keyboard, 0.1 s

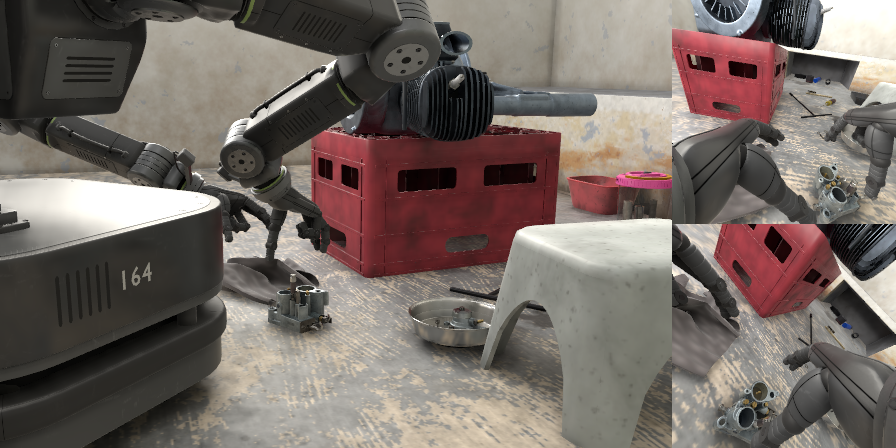R -65 288 1120, 0 100 0, 79 0 62, 81, tips 13 -11 103, 20 89 104, 5 90 105, -8 34 55, -18 33 50. L -147 273 1191, 56 67 -49, -67 1 -75, 81, tips 13 11 103, 20 -89 104, 5 -90 105, -8 -34 55, -18 -33 50. Camera 409, 0 21 98, 100 0 0

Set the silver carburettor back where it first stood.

R> f15
